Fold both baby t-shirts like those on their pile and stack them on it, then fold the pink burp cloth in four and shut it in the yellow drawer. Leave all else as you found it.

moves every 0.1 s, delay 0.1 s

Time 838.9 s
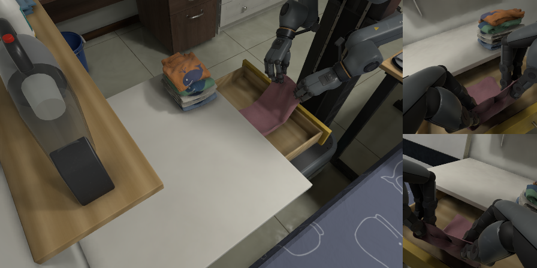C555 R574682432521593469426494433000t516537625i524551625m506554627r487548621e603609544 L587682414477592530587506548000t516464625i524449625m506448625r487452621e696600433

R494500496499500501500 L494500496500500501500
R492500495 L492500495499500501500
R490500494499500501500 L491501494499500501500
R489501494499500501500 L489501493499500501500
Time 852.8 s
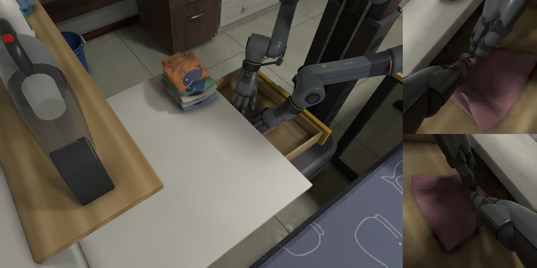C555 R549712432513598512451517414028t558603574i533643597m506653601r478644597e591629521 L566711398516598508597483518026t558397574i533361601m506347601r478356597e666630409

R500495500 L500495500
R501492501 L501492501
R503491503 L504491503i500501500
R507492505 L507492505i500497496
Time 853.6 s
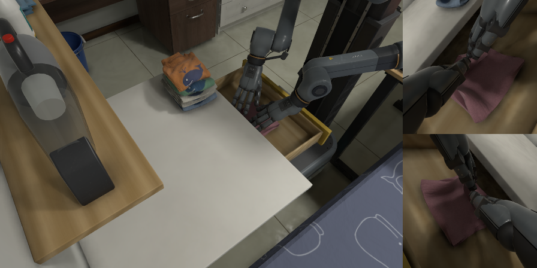C555 R553708434513598512451517414028t558603574i533643597m506653601r478644597e594627524 L571707402515598508597483518027t558397574i533360600m506347601r478356597e671628411

R508508506 L509507508
R505509504 L505509505i500497496
R502508501 L501509502
R500506500 L500508500
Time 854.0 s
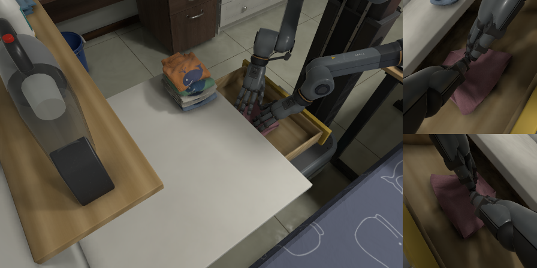C555 R556711437513598512451517414028t558603574i533643597m506653601r478644597e597625525 L575710405516598508597483518026t558397574i533362602m506347601r478356597e673626414

R499505499t499500500 L500506499t499499500
R500504500 L500504500t500499500
R500502500t500501500 L500502500
hold
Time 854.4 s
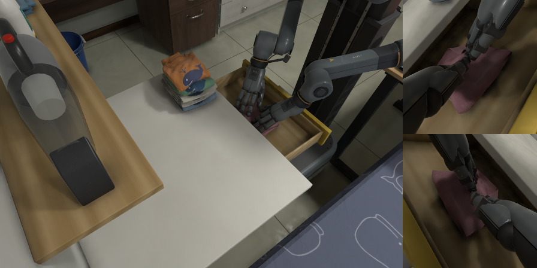C555 R556713437513598512451517414028t557603574i533643597m506653601r478644597e596626525 L574713405516598508597483518026t558397574i533361601m506347601r478356597e672627414

hold
hold
R501497501 L501498500m500500501
R502495502 L501497501
R505496503 L502497502
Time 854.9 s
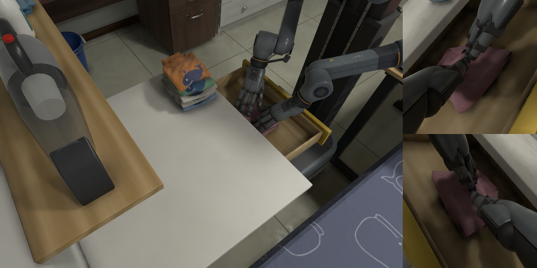C555 R556712437513598512451517414028t558604574i533643597m506653601r478644597e597625525 L575712405515598508597483518026t558397574i533361601m506347601r478356597e673626414

R506499504 L503499502
R505502503 L503502502
R503505502 L501504501
R501505501 L500504500
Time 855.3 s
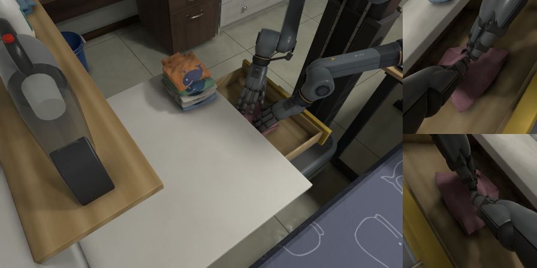C555 R558712438513598512451517414028t558604574i533643597m506653601r478644597e598624526 L576712406516598508597483518026t558397574i533360601m506347602r478356597e674626415

R500505500 L500503500m500500499
R499503500 L500502500
R498502499m500499501 L499502499m500501500
R497501498m500499502 L497501497
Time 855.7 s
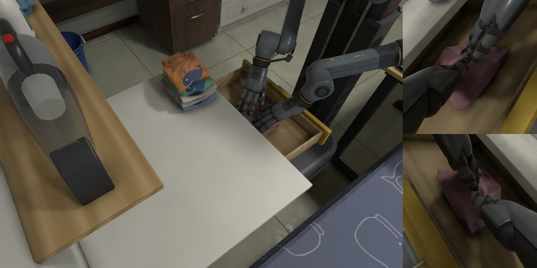C555 R559714438512599512451517414028t558604574i533643597m506654600r478644597e598624526 L576713406515599508597484518027t558397574i533360601m506346600r478356597e673626415

R496501497 L495501496m500502502
R494501496 L494501496
R494500496m500498503 L494501496m500501502
R494500496 L495501496m500501502
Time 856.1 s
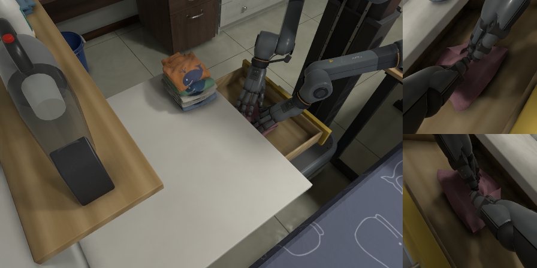C555 R557714437512599512451516414029t558604574i533643597m506654600r478644597e597625525 L574713405515599508597484518026t558397574i533360601m506347600r478356597e672627414

R494501496m500497503 L494501496m500502503
R494501495m500499501 L494501496
R494501496m500499501 L495501496
Rm500498502 L497501498
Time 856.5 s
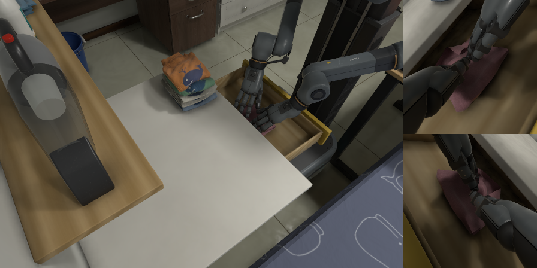C555 R554713435512599512451516414028t558604574i533643597m506653601r478644597e595627524 L572713403515599508597484518026t558397574i533360601m506347601r478356597e670628412

R499501499 L498501499
hold
Lm500502503
Rm500498502
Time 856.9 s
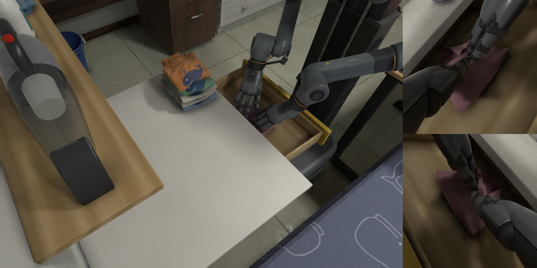C555 R553713435512599512451516414028t558604574i533643597m506653601r478644597e594627523 L571713402515599508597484518026t558397574i533360601m506347601r478356597e669628412

R501501501 L500501501
R502501502m500497503 L502501502m500501501
R503501503 L503501503m500501500
R505501503 L504501504
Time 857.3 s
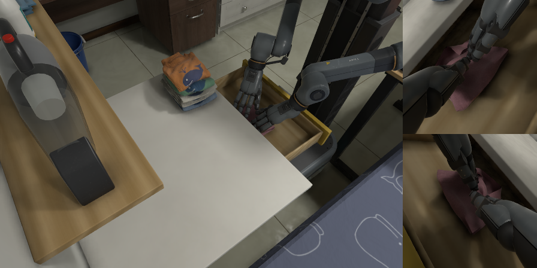C555 R554714435512599512451516414028t558604574i533643597m506653601r478644597e595627523 L571713403515599508597484518027t558397574i533360601m506346601r478356597e670628412

R506501504 L506500505m500503503
R507500505 L508500505
R508500506m500497504 L509501506m500503504
R509501506 L508501506
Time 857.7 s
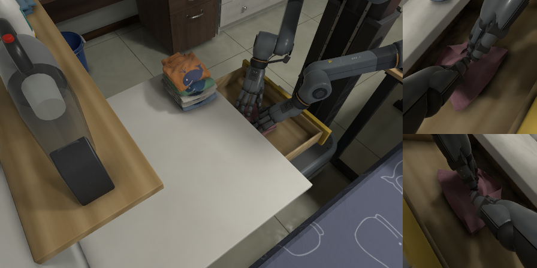C555 R556713437512599512451516414028t558604574i533643597m506653601r478644597e596626524 L574713405515599508597484518026t558397574i533360601m506347601r478355597e672627414

R509501506 L509500506
R509501506 L509500506m500503503
R508501506 L508501505
R508501506 L507501505
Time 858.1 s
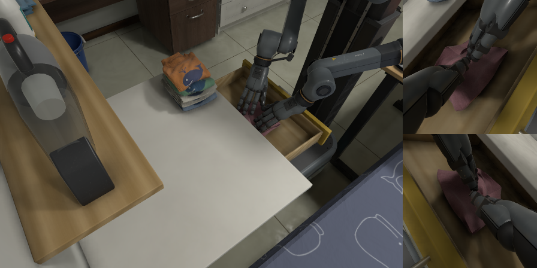C555 R560713439512599512451516414028t558604574i533643597m506653601r478644597e599624526 L577713407515599508597484518026t558397574i533360601m506347602r478355597e674625416

R507501506 L507501505m500502502
R506501505m500496504 L507501505
R505501504 L505501503
L503500502
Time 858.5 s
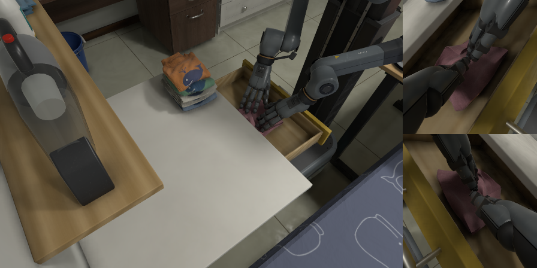C555 R563713441512599512451516414028t558604574i533643597m506653602r478644597e602622528 L580713409515599508597484518026t558397574i533360601m506347601r478355597e677624417

R501498502 L502497500
R499493502 L500493499
R496486503 L499487497m500501501
R494479504m500501500 L500482497m500498499
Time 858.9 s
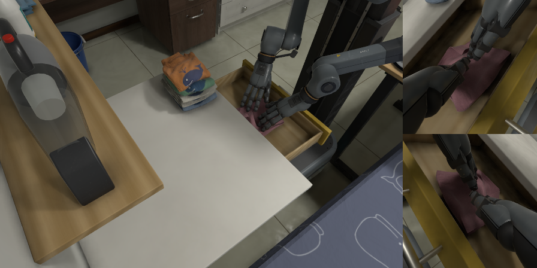C555 R563711442513598512451517414027t558604574i533643597m506650604r478644597e602621529 L581711409515598508597483518025t558397574i533360601m506349604r478356597e678623418

R493473507m500503497 L502478496m500498498
R493473509 L503479496
R495483506 L502487498
R498494502m500499500 Lm500501500
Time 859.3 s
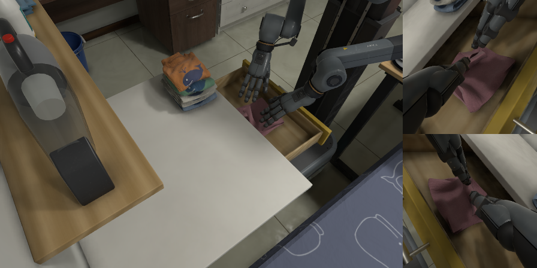C555 R560701445513598512451517414027t558604574i533643597m506650605r478644597e602618534 L582703408515598508597483518025t558397574i533360600m506350605r478356597e681621416

Rm500499500 L500499500m500501500
R500500500m500504495 Lm500496495
R500499501 L499500500
R498494504499500500500 L496499501500499501500
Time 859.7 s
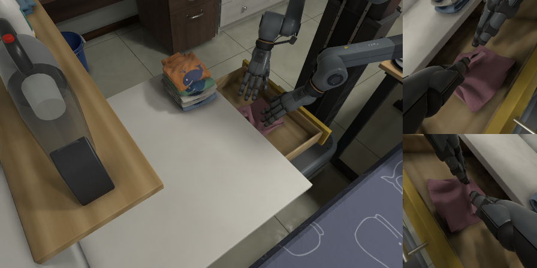C555 R560700446513598512451517414026t558604574i533643597m506648607r478644597e601618535 L582702408516598508597483518024t558397574i533360600m506352607r478356597e682621416

R495488508498500500500 L492497502500498502500
R493482512496500500500m500499500 L489496504499498503500m500501500
R493479515494500500500m500503496 L487495504499497504500
R493477516492501500500 L485495505499496504500m500496495
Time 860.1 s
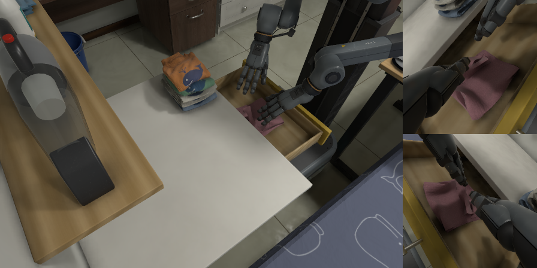C555 R558694449513599508451513414025t558604574i533643597m506648608r478644597e601614540 L578701409512599508597487521024t558397574i533360600m506352608r478356597e680621418

R494477516491501501500 L483495506499496505500
R496478517490500501500 L482495506499496505500e491503511
R498479516489500501500 L482496506499495505500i500497496e492504505
R500482515488500502500 L483497505499495505500m500501500e493504499
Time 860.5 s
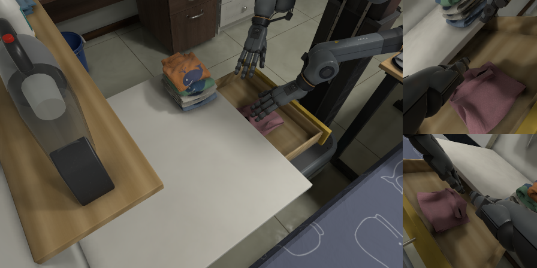C555 R556684456512599494451500413026t558604574i533643597m506650606r478644597e600604551 L570699411505600507596493527025t558397574i533360600m506350605r478356597e677622424

R502485513488500502500 L486498505500496504500i500501500e494504496
R503489511490499501500 L488498505500497504500i500497496m500496495e495504496
R503492508492499501500m500499500 L490499504500497503500e496504497
R501495504m500503496
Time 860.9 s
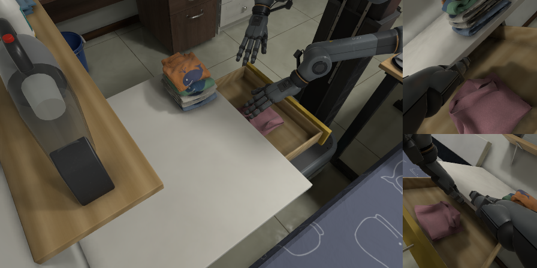C555 R556678460510597479451486414026t558604574i533643597m506650606r478644597e598591559 L565698413499600507595499532023t558397574i533362602m506353608r478356597e674624423

hold
Li500501500m500501500
Li500497496m500497496
Rm500504495 L500500500
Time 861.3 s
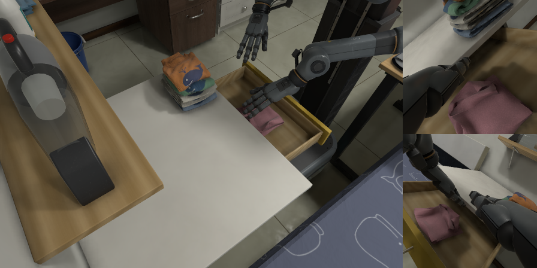C555 R557677461509596475452483414026t558604574i533643597m506649606r478644597e598589560 L563698414497600507594500534023t558397574i533362602m506352607r478356597e673625423

hold
Lt503502501i500497497
Rm500499500 Lt518518511i499506506m500502501r500502502
Lt521547530i498520517m500517512r501511510
Rm500504495 Lt500574543i497530521m500533516r503524519
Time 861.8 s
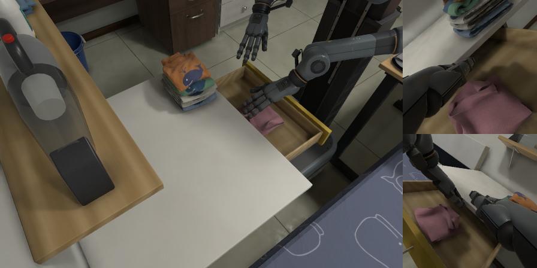C555 R557677461509597476452483414026t558604574i533643597m506648608r478644597e598589560 L563698414498600507594500534032t569406580i533363604m506353609r478357598e673625423

Rm500506493 Lt458588539i497522514m500535513r503530519
Lt444570520i498515508m500521506r502520511
Lt457538505m500510502r501514506
Rm500499500 Lt481520496
